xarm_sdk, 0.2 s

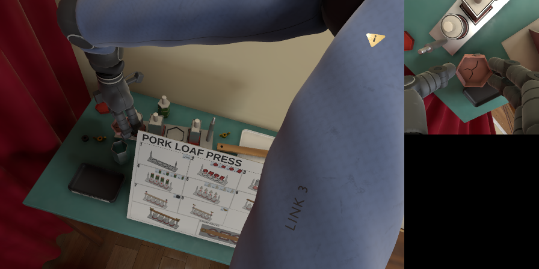R 688 34 984, 1 0 -100, -67 -74 0, 51, tips 0 -37 176, 15 35 178, -15 38 178. Base. Camera 285 -190 1608, 56 -2 -83, 16 -98 13
arm.set_servo_cartesian([688.5, 34.1, 983.9, -179.9, -0.4, -42.3])
arm.set_gripper_position(284)
arm.move_thumb(0.0, -36.6, 176.2)
arm.move_index(15.2, 35.5, 177.7)
arm.move_middle(-15.2, 37.9, 177.7)
base.move(0.0, 0.0, 0.0)

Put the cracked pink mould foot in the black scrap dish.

arm.set_servo_cartesian([646.1, 60.2, 959.8, -180.0, 0.1, -29.3])
arm.set_gripper_position(202)
arm.move_thumb(0.0, -27.4, 174.1)
arm.move_index(15.2, 28.0, 175.9)
arm.move_middle(-15.2, 29.4, 176.1)
